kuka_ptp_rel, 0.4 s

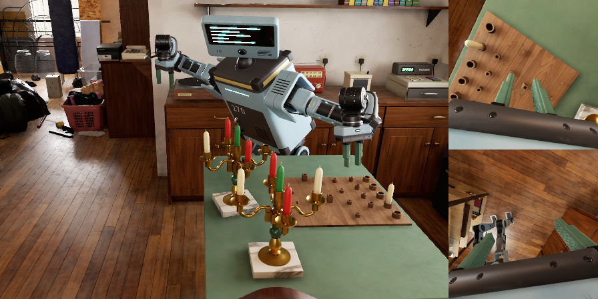R joints 158 84 -92 127 -63 115 -130, 320 -388 233, 0 0 -100, 0 -100 0, 110. L joints -21 74 85 94 69 -115 -127, 286 715 176, 8 21 -97, 96 -29 2, 32. Torso joints 366. Base. Camera 1362 1376 702, -58 -72 -38, -78 63 1

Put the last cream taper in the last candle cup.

R: PTP_REL {A1 -0.16, A2 0.12, A3 -0.11, A4 0.11, A5 -0.16, A6 -0.13, A7 -0.08}
L: PTP_REL {A1 -11.68, A2 -6.30, A3 9.60, A4 -8.83, A5 -0.51, A6 3.31, A7 -4.37}
SET_torso({t1 1.2})
